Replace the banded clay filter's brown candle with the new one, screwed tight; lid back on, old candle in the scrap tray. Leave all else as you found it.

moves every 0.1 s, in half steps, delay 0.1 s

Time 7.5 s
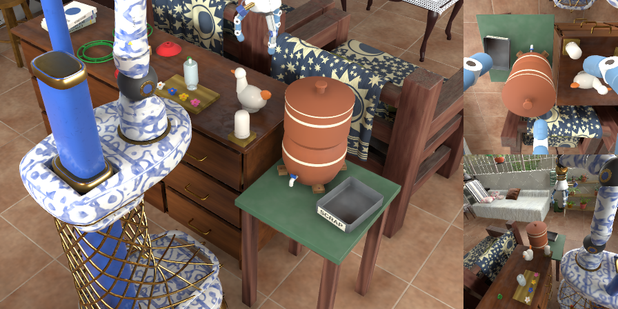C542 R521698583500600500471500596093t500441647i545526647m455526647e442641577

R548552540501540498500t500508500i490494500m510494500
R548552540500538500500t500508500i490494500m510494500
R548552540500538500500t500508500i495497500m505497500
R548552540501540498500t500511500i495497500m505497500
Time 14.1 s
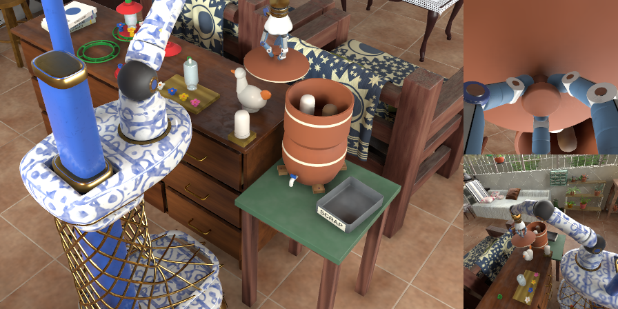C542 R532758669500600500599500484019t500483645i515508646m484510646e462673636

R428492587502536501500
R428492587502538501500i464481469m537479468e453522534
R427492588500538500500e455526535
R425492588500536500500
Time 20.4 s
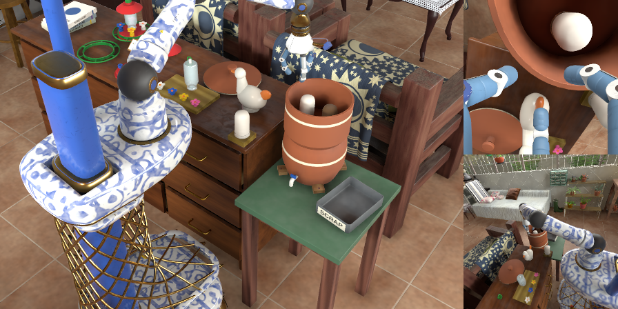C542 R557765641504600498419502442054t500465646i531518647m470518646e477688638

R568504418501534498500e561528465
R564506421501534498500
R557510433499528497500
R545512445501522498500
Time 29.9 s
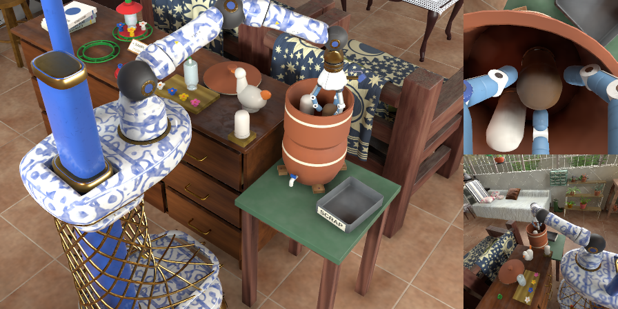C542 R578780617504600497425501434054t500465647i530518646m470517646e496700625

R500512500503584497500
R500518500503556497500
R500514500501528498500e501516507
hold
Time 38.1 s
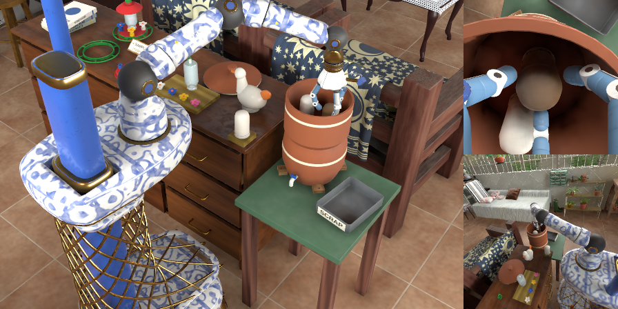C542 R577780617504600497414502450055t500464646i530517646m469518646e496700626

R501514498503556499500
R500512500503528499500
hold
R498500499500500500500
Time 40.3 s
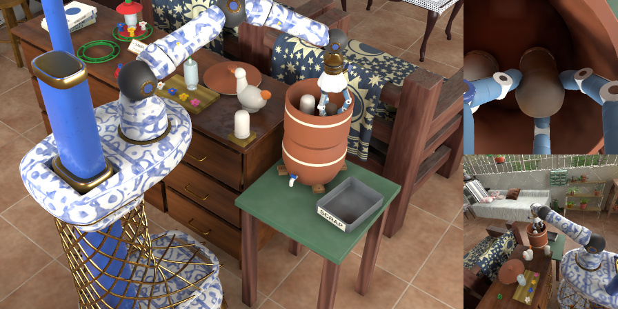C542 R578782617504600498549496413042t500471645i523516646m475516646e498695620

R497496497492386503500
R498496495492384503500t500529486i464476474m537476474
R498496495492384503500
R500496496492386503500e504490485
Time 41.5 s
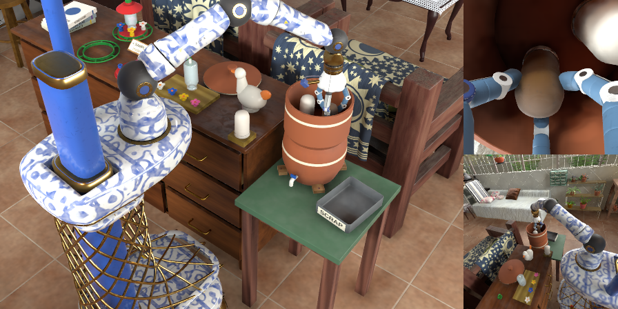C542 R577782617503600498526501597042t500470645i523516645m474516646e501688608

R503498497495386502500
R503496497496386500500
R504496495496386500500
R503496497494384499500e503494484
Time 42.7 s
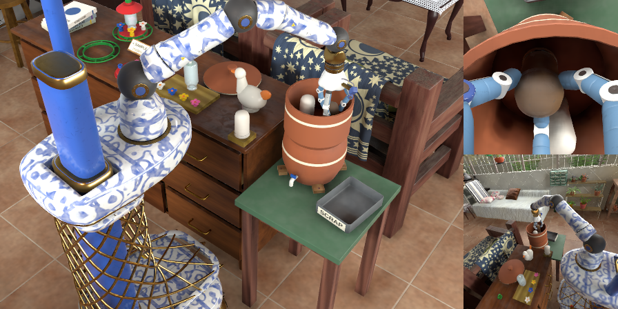C542 R578780617503600497400503492042t500470646i523515645m475516646e504686597

R498496499
R500486500501504498500
R500476500500510500500
R499458502500518500500
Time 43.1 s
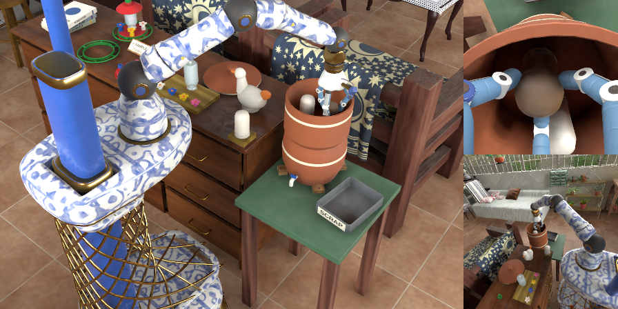C542 R578779617504600497400504494042t500470646i523515645m475516646e504685597

R499440502500524500500
R500426500500530500500
R501420498500532500500
R503418499500534500500
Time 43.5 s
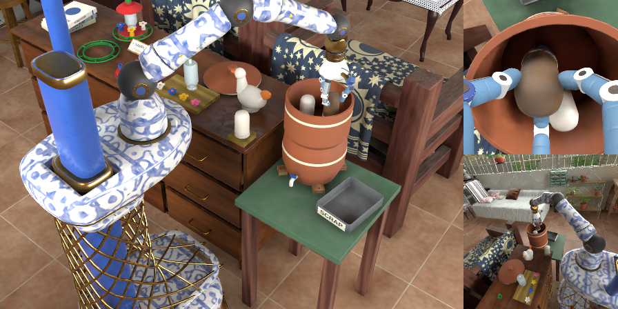C542 R578769617503600497401504509042t500470646i523515645m475516646e501682597

R502418494500534500500
R509430473505530498500
R520446450513526495500
R529470423521524492500
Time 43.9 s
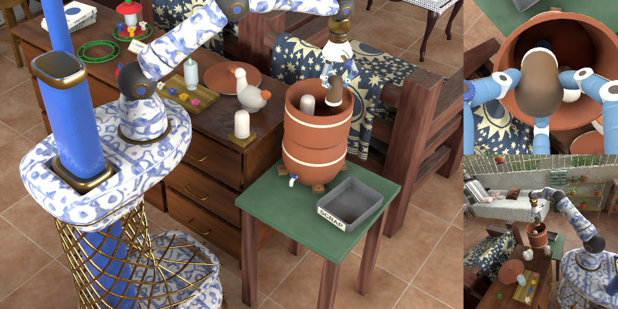C542 R579751614504600498406504535042t500470646i523515645m475516646e499676594

R532490409524524489500e498480438
R535500404528522486500e498484434
R535504404528522486500
R531524409528522486500
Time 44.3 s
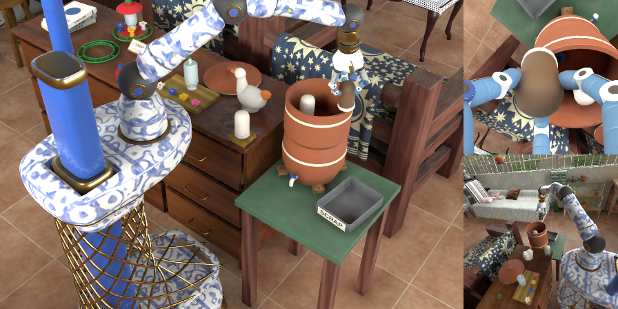C542 R586749596513598515414504550042t500470646i523515645m475516646e499673580

R528548419528522486500
R521570437529522484500
R513586454529522484500
R507596468526522485500
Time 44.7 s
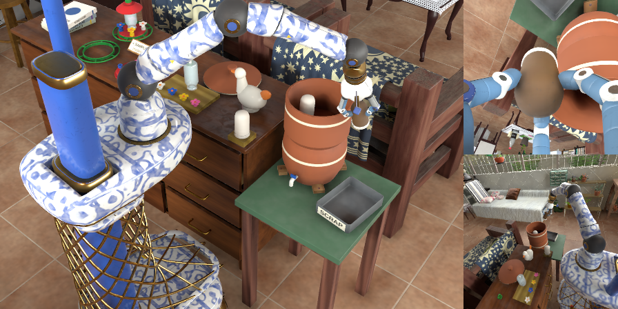C542 R592758582524592530422501562042t500470646i523515645m475516646e500675569

R504602476526522485500e508540412
R502602481528522486500e503556388
R501600483528522486500e499578376
R502602486529522484500e492602372
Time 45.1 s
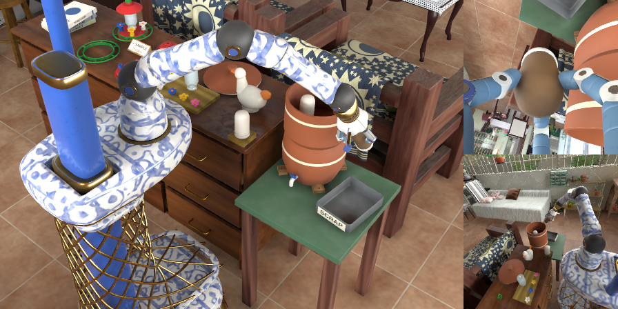C542 R594781576541581543434494575042t500470646i523515645m475516646e501687545

R503602488530522485500e484626375
R501600487530522485500e473648382
R500600489529522484500e461664398
R501600492529522484500
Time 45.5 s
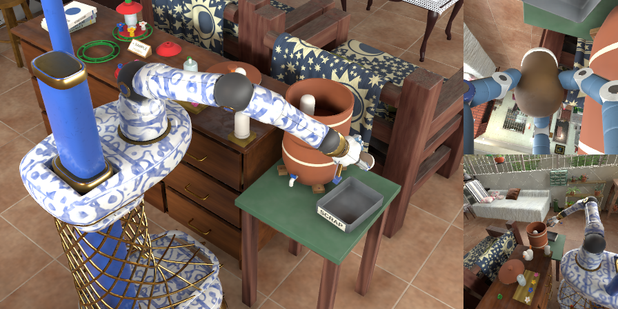C542 R595801573555566550445484582042t500470646i523515645m475516646e496716522

R500598496529520484500e444686448
R499586497525518487500e442670473
R497572501520516489500e447646492
R498552504515512491500e461606505
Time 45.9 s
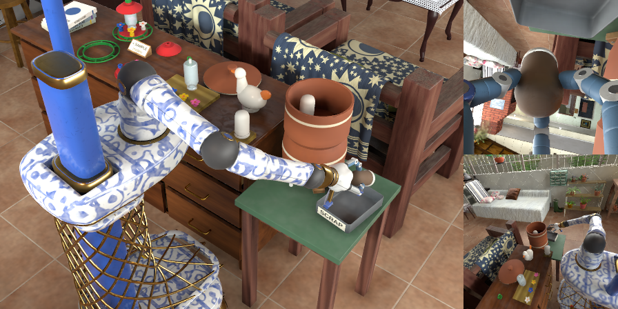C542 R596819571568551553455473585042t500470646i523515645m475516646e486749516

R498536504509508493500
R498516504
R497506501
hold
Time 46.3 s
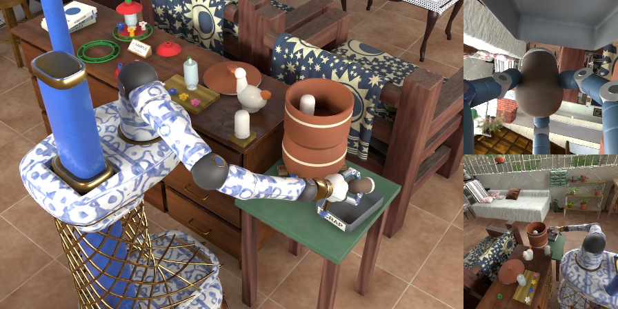C542 R596826572572546552458470585042t500470646i523515645m475516646e483758517

hold
R501508503504498502500
R500522504506498502500
R502536505507496505500
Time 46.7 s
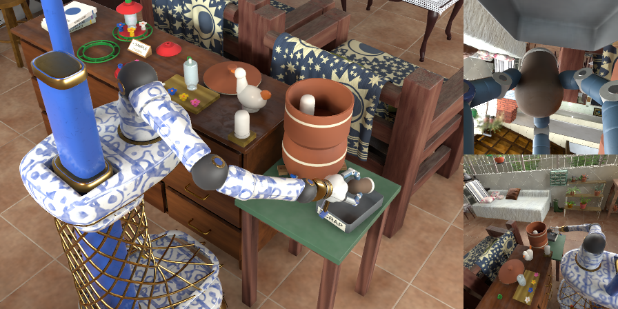C542 R596827572571546553457468585042t500470646i523515645m475516646e483760518

R500546504506494507500e508538532
R500546504506494507500
R498540504
R499530502
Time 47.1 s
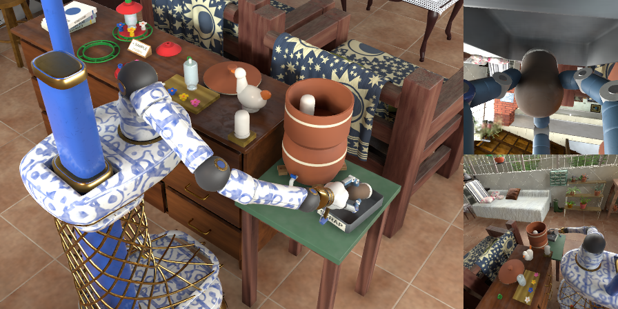C542 R596836573567546558456463582042t500470646i523515645m475516646e485767525

R500522500e506512516
R500512500e508502508
hold
Rt501531485i465477476m536477474
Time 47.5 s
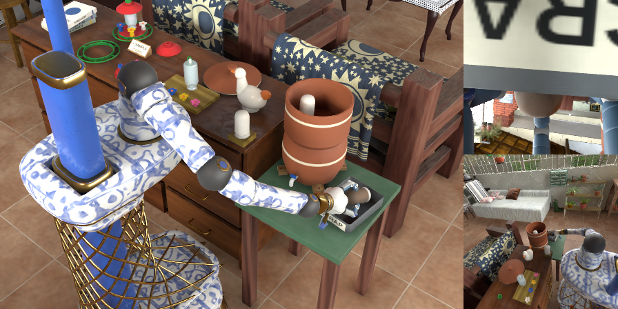C542 R596840573567546558456463581042t500470646i523515645m475516646e485768527

hold
Rt501524490i472481484m529482483
Rt500509497i490493496m511493496
R500500500500502500500t500499500i499500500m500500501
Rt500499500i500501500m499500500
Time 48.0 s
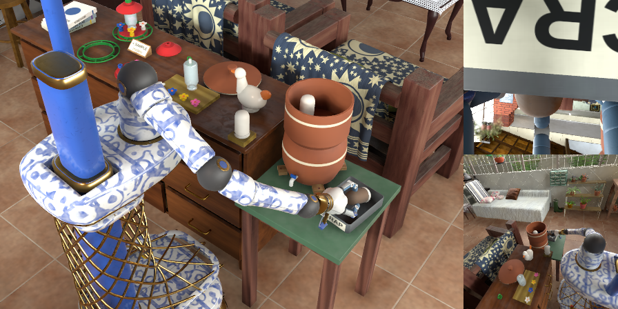C542 R596840573568546558456463582044t500469646i524515646m475516646e485768526

R499500502499504502500t500499500i501501500m499501500
Rt500499499i501501499m499501499
R500498500500504500500t500495500i506503500m495503500
Rt500492500i508504500m493503500
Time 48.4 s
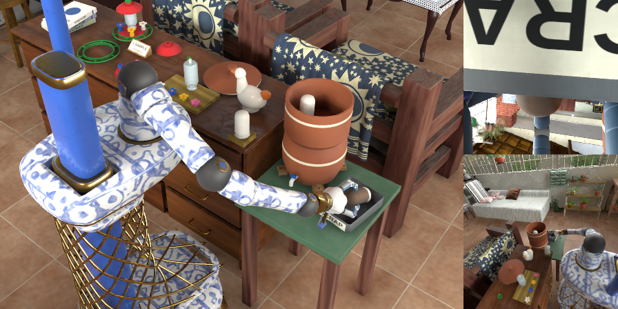C542 R596840573568546556458463582048t500467646i526517646m473517646e485768526

R500496500500502500500i509504500
R500488500497498501500i506502500m497501501
R499476497495494502500t500501500i501500500
R496460494490490502500
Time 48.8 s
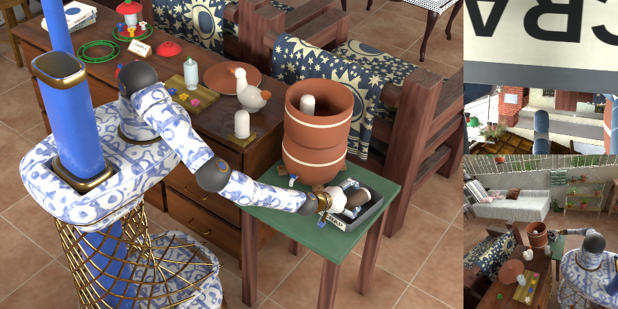C542 R596839573569547555458463583065t500459646i535521646m467520646e485767525

R491442490486484503500t500502501m500499500
R480426491480480502500i499499500
R467418495476476505500e507388457
R451418503476472505500
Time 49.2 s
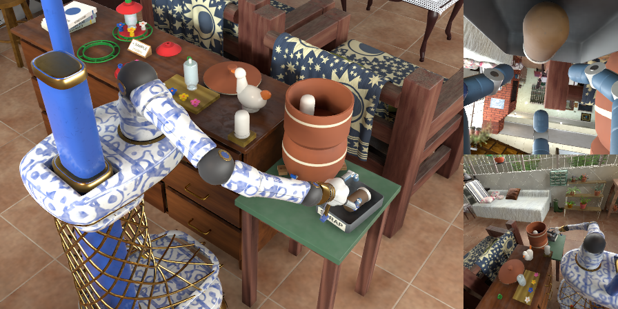C542 R593826572562555557449473582063t500461647i534520646m466520647e487746516

R437424510473470506500
R429430513473472506500
R426434516473472506500
R423436517475470507500
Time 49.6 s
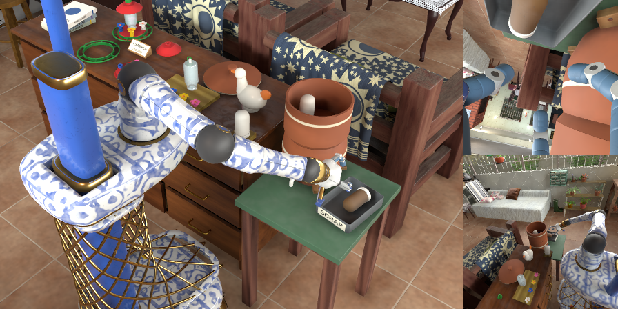C542 R579812573549567556435485575062t500461647i534520646m466519647e487720512

R421436521475470507500
R422438523473470506500
R423440528473472506500
R423444532473472506500
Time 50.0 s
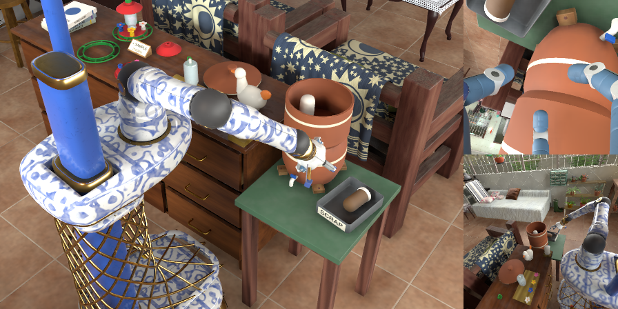C542 R564801577537577551423495564062t500461647i534520646m466519647e485701516

R422448538473470506500
R421452547473470506500
R421456551475470507500
R423460556475472509500
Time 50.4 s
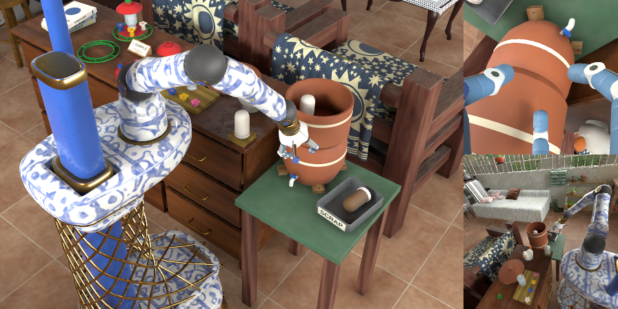C542 R546790585524589540411504546062t500461647i534519646m466519647e482674532

R426464560473472508500
R426470566473470506500
R427474569473470506500
R430478572475472507500e486450603
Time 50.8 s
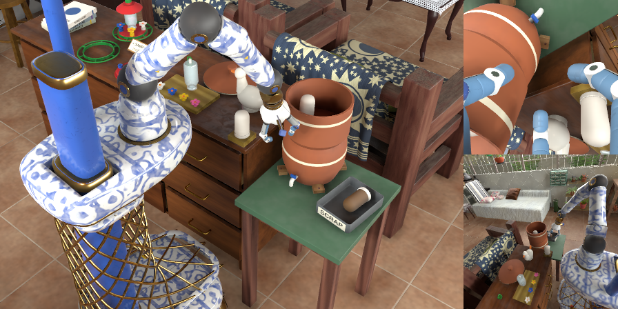C542 R530783597514596526404507527062t500461647i534519646m466519647e479660552

R431480575473472506500e484458604
R432482573473474506500e481468594
R433484569475474507500e483480580
R442486560480478507500
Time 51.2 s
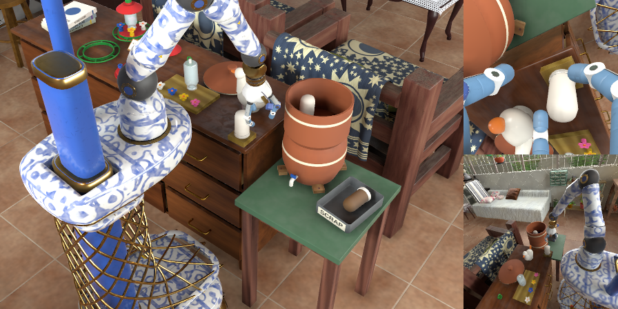C542 R517779609508599511401507509062t500461647i534519646m466519647e476653568

R452488551482480505500
R467490536488486503500
R477494523492492503500
R489498510496496500500
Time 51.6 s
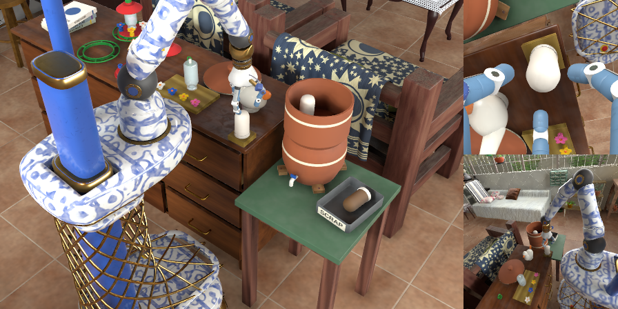C542 R506777620504600498400504494062t500461647i534519646m466519647e473651579

hold
hold
R500500500
Rt500503500i498499500m503498500
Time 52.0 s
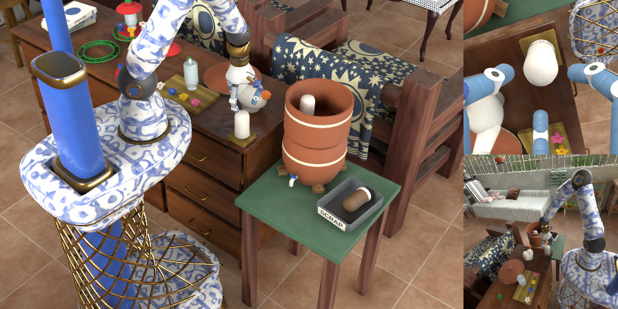C542 R505777621504600497400504493062t500461647i534519646m466519647e473651580

R500508500t500504499i496498499m505497499
R501518498t500513497i485491496m515491495
R503532499t500502500i498499500m502499500
R503542497t500497501m497502501
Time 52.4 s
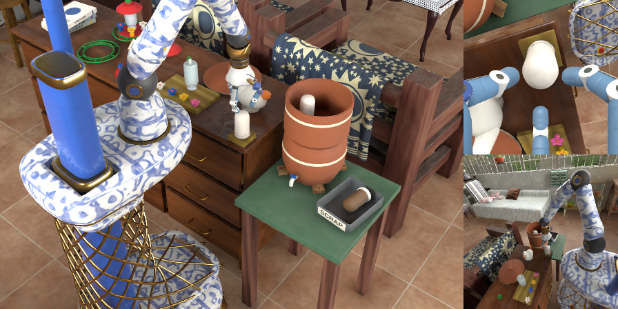C542 R505779620504600497400504493043t500470645i526515645m475514644e475652581

R501548498
R498546499
R500536500500500500500
R500524500
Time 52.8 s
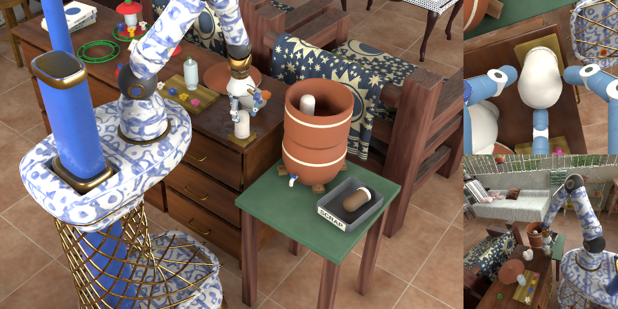C542 R506789620504600497400504493054t500464647i530517646m470517646e481657584

R500512500
hold
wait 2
Rt500505500i497498500m504498500
hold
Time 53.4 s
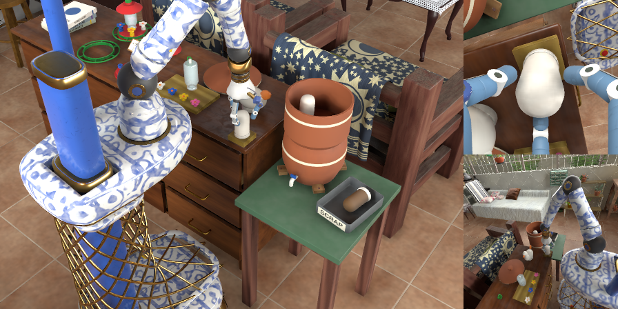C542 R506791620504600497400504493054t500464647i530517646m470517646e483659586

Rt500505500i496498500m504498500
Ri497498500m499501500
Rt500500499i496498501
Rt500506498i494496498m508495498
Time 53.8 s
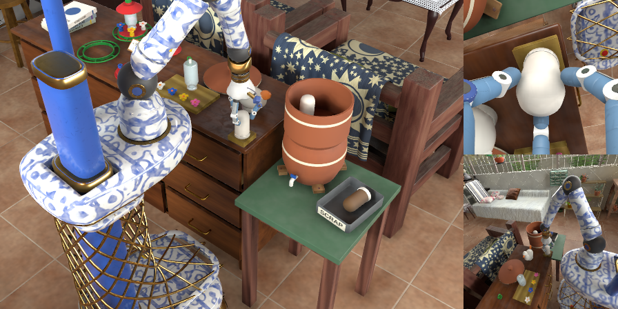C542 R506791620504600497400504493048t500469647i527515647m471517647e483659586

Rt500513495i486492494m516490494
Rt500519494i481489491m522487491
R500494500t500518494m520488491
R500482500t500517494
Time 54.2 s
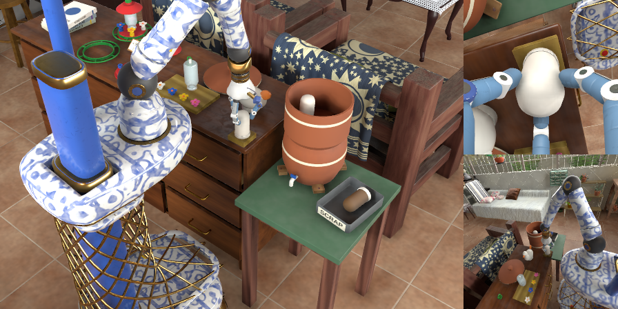C542 R506791620504600497400504493044t500471646i525515646m474516646e483659586

R501468498i482488491
R501454498m520487491
R509440499
R524428500
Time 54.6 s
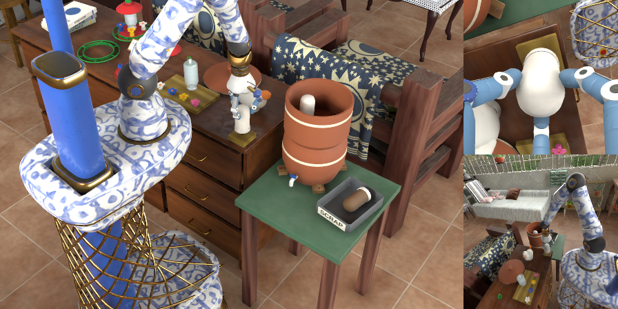C542 R506782620504600497400504493044t500471646i525515646m474516646e477654582

R542418498
R558414497
R570412495
R576414496
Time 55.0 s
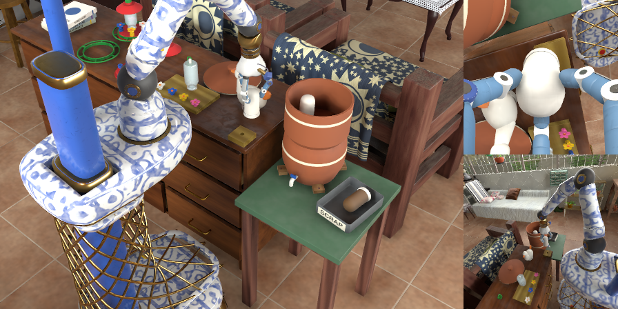C542 R517764620504600497400504493044t500471646i525515646m474516646e472650576

R580420497
R587430496
R596450494
R605472493
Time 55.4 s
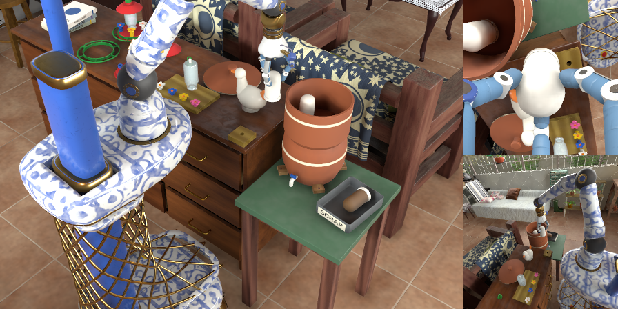C542 R532751619504600497400503493044t500471646i525515646m474516646e474652574

R612490494
R613500494i483487491m519486491
R613506494
R613508494
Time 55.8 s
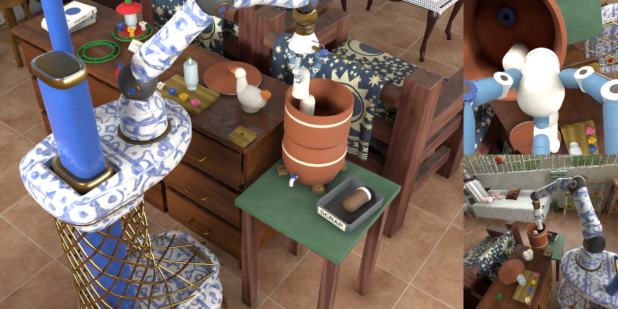C542 R558748618503600497400503493044t500470646i525514646m473516646e492665575

R604522497
R590546498
R562564498
R530570500
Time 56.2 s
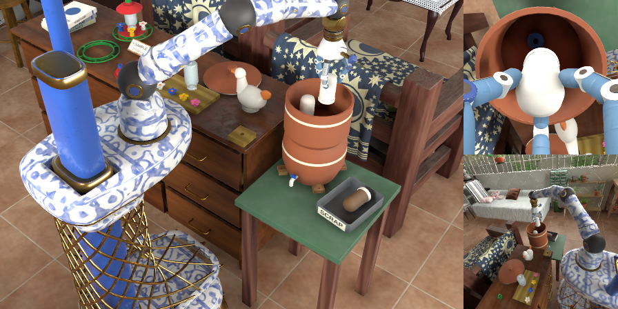C542 R577756617503600497400502493044t500470646i525514646m473516646e504681580

R506560501
R498544499
R500526500
hold
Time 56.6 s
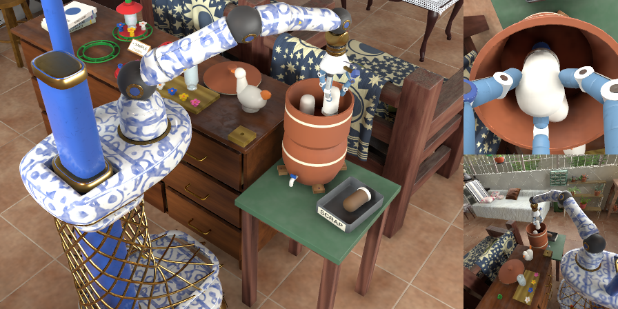C542 R578766617504600497400503493044t500470646i525514646m473516646e506685580

hold
hold
R498510499
R499522497503498499500
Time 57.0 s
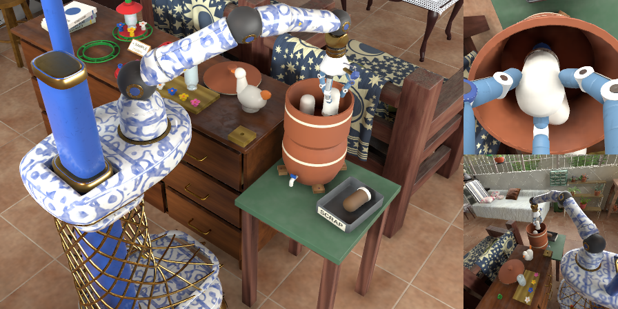C542 R578767617504600497400504493044t500470646i525514646m473516646e507685580

R499540497
R499548497503500499500
R498548499t500516494i484486491
R500538500
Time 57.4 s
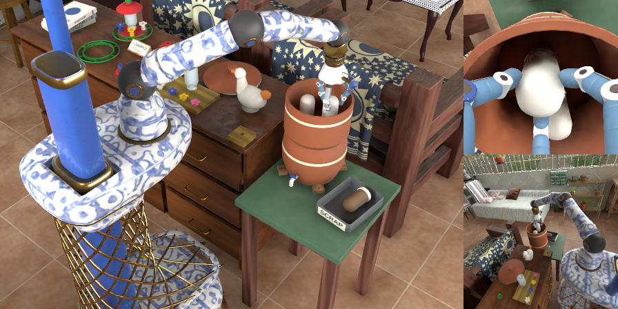C542 R578775617504600499400504492044t500470646i525514646m473516646e508687579

R500526500
R500518500
R498514499
R500512500
